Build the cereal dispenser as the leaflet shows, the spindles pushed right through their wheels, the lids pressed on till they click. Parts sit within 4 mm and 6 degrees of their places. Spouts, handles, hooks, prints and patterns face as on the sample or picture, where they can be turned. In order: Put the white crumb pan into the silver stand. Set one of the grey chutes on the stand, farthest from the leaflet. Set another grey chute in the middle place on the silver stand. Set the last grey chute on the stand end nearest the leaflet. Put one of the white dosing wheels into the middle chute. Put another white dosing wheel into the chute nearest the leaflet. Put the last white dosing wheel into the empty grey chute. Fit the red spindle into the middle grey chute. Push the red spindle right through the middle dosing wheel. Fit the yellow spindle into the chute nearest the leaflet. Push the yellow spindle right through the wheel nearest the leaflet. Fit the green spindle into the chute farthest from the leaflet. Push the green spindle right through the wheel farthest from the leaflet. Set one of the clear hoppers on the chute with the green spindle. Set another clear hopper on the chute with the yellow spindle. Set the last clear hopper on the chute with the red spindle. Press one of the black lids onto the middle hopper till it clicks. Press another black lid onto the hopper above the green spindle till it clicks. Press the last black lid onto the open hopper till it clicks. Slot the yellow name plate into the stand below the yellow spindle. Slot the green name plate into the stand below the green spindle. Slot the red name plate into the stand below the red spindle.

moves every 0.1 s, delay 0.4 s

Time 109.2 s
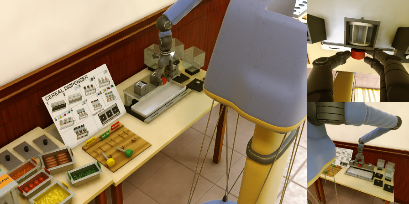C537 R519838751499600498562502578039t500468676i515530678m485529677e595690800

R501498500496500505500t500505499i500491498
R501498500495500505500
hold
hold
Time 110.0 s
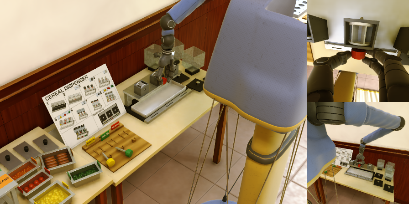C537 R519837752494600492562510578033t500471676i515530678m485523677e602691802

R502499500498500502500t500504499m500501500
R499499497505500496500i500493498
R497499496509500492500
R497498496507500494500i500493499
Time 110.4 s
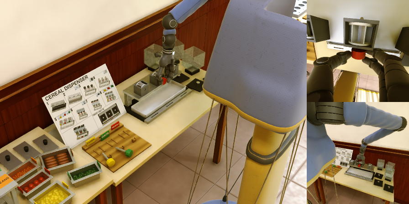C537 R519838752490599487562517577033t500471676i515530678m485523677e609692803

hold
Ri500491498m500499500
hold
hold
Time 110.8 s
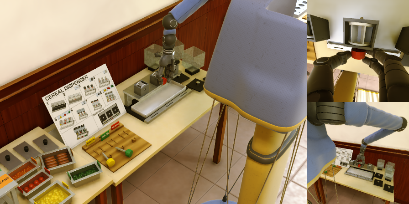C537 R519838751491599489562514577034t500471676i515530678m485524677e604691802

Ri500493498
Rt500503500i500494499m500501501
R500499499498500502500
R501499500496500504500
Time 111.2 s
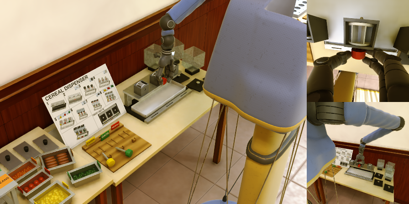C537 R519838751495600493562509578034t500471676i515530678m485524677e602691802

R501498500496500504500t500502500i500494499m500501500e514499503
Rt500502500i500495499m500502500
Rt500501500i500496499
Rm500502500
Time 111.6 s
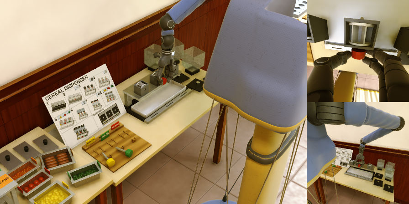C537 R519838751494600493562509578034t500471676i515530678m485524677e603691802

R500499498t500502499
R501499499496500504500t500505498i500493498m500498499
R502499500490500508500t500508498i500491498m500496499
R503500501487500511500t500507498
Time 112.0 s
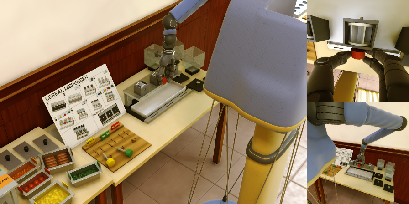C537 R519838752491599489562515577036t500470677i515530679m485526678e606691803

R503500501488500511500i500490497
R501499500492500508500m500498500
R500499499
Ri500490498
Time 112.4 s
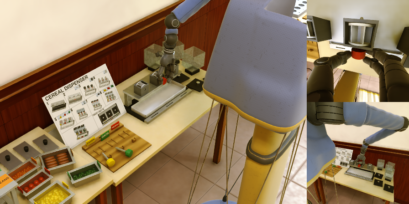C537 R519838752486597483561522576034t500471676i515530678m485525677e613692804

hold
hold
R500499498504500496500
R499499497509500492500
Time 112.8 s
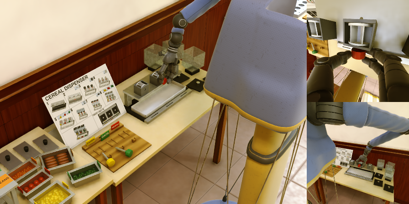C537 R519838752476593471558538572032t500471676i515530678m485522677e624695805

R497498496512499490500
R498498496512499489500
R498498498509500492500
hold
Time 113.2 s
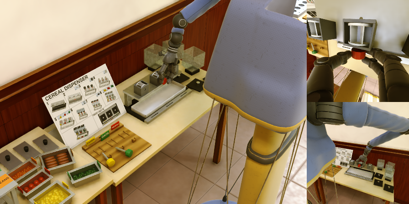C537 R519838752477593473559535573032t500472676i515530678m485522677e623695805

hold
hold
R500498499502499499500t500505499i500492498
R499498498503499498500t500502500i500497499
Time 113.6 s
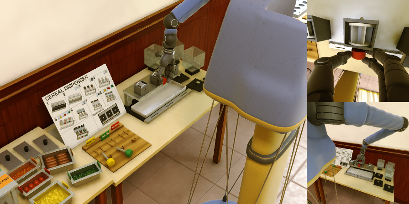C537 R519838752490599487562517577032t500471676i515530679m485522677e609692803

R499498498503500498500t500499500i500501500m500501500
Rt500498500i500502500m500502500
Rt500497500i500503500m500504500
Rt500496500i500504500m500505500
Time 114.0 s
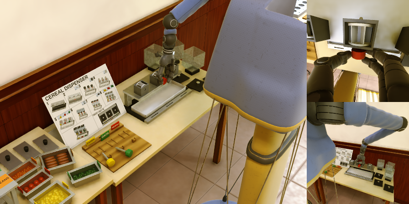C537 R519838752491599488562515577032t500471676i515530679m485522677e607691803

Rt500495500i500504500m500511501
Ri500501499m500513501
Rm500508501
R500499498t500498500i500500499
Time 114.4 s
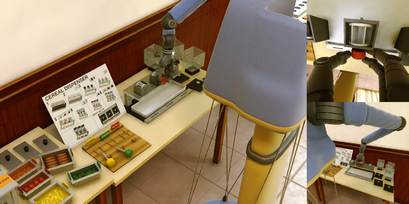C537 R519837752492599491562512577036t500469676i515533679m485523677e605691802

R501498498
R501496497
R501490497
R501483498
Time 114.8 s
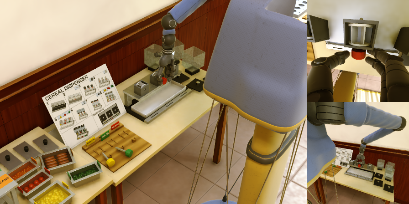C537 R519837752492599491562512578048t500465676i515535678m485535678e605691802

R501477501
R499475505
R494480518e504485502
R490487529
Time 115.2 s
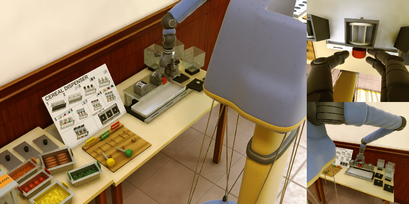C537 R519836751492599491562512578050t500463676i515535678m485535678e605690803

R488494534
R490501530
R492507519
R496511508
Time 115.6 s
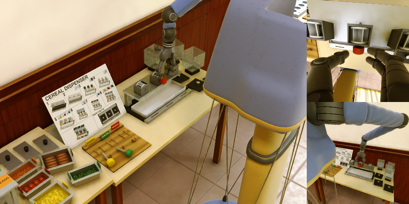C537 R519827755492599491562512578050t500463676i515535678m485535678e608684804

R499510501
R501507500
R502503500
R502501501
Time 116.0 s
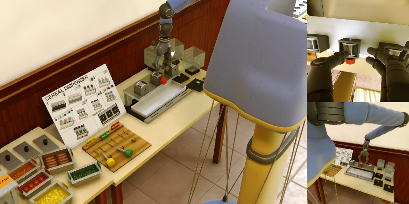C537 R514828767492599490562512578050t500463676i515535678m485535678e608683804

hold
R501499499
R500495498
R499491496
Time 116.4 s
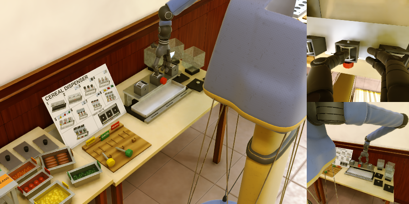C537 R514831768492599491562512578050t500463676i515535678m485535678e607685804

R499486494
R501483492
R501487494
hold
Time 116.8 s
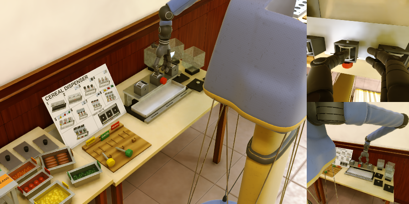C537 R514831769492599491562512578050t500463676i515535678m485535678e607685804

hold
hold
hold
R503498491
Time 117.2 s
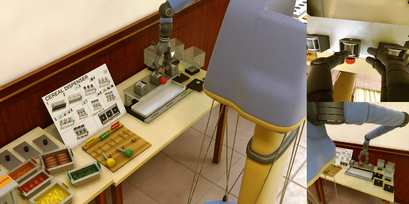C537 R514826766492599491562512578050t500463676i515535678m485535678e608683804

R506498482t500503500i500498500m500497500
R509499473t500501500m500499500e499500500
R510500467t500504499i500497499m500497499e496502499
R510505469t500500501i500499500m500501500
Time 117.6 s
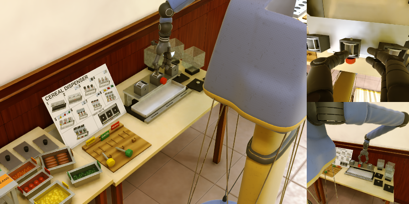C537 R514826766492599491562512578050t500463676i515535678m485535678e608683804

R509513476t500499500m500501500
R505518488i500501501
R502520495
R501518499
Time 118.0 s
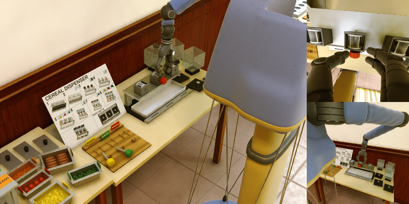C537 R517826759492599491562512578047t500465676i515534678m485534678e607683804

R499514500
R499508499t500501500
R500504499
R500500499
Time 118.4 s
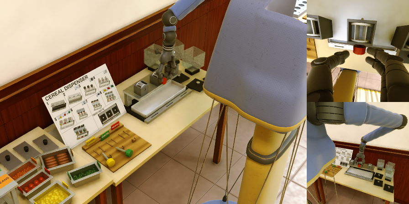C537 R520833751492599491562512578048t500464676i515534678m485534678e606688803

hold
hold
Rt500505500i500495500m500496500
hold
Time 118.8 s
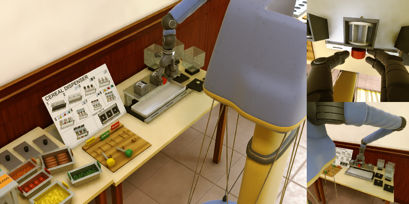C537 R519838751492599491562512578047t500464676i515534678m485534678e605691803

Ri500495500m500496500
Rt500501500i500498500m500499500
Rt500504499i500496499m500498500
Rt500508498i500493498m500495499
Rt500509498i500492498m500494499
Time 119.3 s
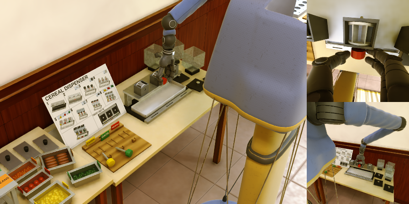C537 R519838751492599491562512578041t500468676i515531678m485532678e605691802

Rt500509498i500491498m500494499
Rt500506498i500492498
Rt500504499i500493499m500499500
Rt500502500i500494499m500502501
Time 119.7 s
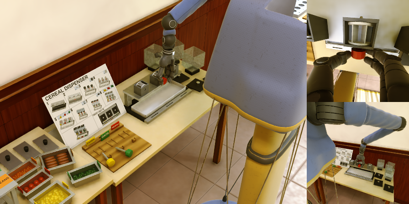C537 R519838751492599491562512578035t500471676i515530678m485528677e605691802

R500498499501500499500t500501500i500495499m500503501
R500498499503500497500t500501500i500496499m500504501
R499498498506500495500
R499498497508500493500t500501499i500497499
R498498497509500493500m500502500
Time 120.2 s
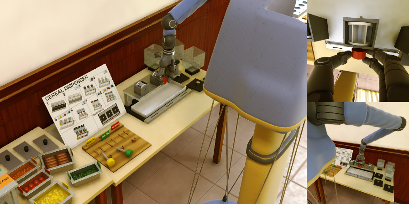C537 R519838751492599491562512578033t500472676i515530678m485524677e605691802

R499498497507500494500t500501500
Rm500501500
Rt500504499i500495499m500498499
Rt500505499
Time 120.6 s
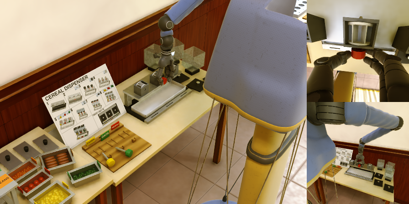C537 R519838751498600498563503578036t500470677i515530678m485528678e597690800

Rt500504499m500498500
Ri500496499
R499499498502500498500t500502499m500501500
R499499497506500495500i500497499m500501500
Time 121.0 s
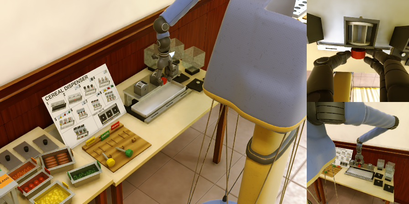C537 R519838751504600503563495578037t500470677i515530678m485529678e590690798

R499499497508500493500t500501500
R499498498t500502500
R500498499502499498500t500503499i500495499
R501498499t500504499
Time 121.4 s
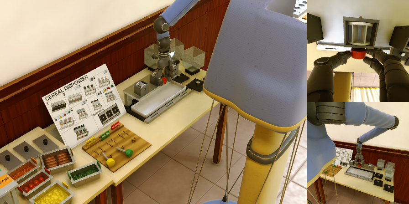C537 R519838751504600504563494578035t500470676i515530678m485527677e588690798

Rt500503499i500496499
Rt500502500i500498500
Rt500501500i500499500
Rt500499500i500501500m500501500
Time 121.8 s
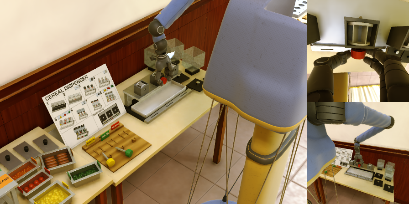C537 R519838751511599511562485577036t500470677i515530678m485528677e580690795

Rt500497500i500503500m500503500
Rt500496500i500504500m500505500
Rt500494500i500505500m500506500
Ri500503500
